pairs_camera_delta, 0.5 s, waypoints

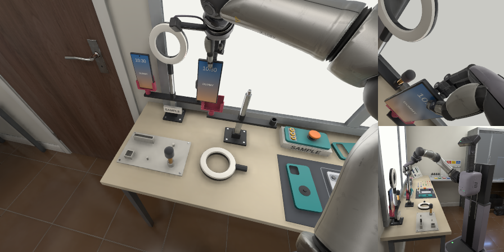R 62 -179 488, 0 67 74, 22 -72 66, 4, tips 13 30 105, 20 46 105, 5 46 106, -9 36 47. Base. Head -10 48. Camera 1360, 0 -67 -74

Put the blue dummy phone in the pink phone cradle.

position x=+22 y=-2 z=+4 rotation rx=+0.0 ry=+0.2 rz=-0.1 grip=-4 thumb thumb_x=+1 thumb_y=+15 thumb_z=-5 index index_x=-1 index_y=-7 index_z=-2 middle middle_x=+0 middle_y=-7 middle_z=-3 ring ring_x=+0 ring_y=+0 ring_z=+0 | base forward=+0 left=+0 turn_left=+0.0 | head pan=+0.1 tilt=+0.0
